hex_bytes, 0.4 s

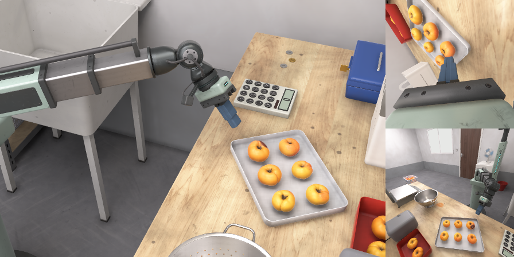R 120 901 1074, 56 77 -32, -65 64 40, 0. Camera 1004, 1 65 76, 100 -1 0

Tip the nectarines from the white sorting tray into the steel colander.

7F486388980081B7CEFFF
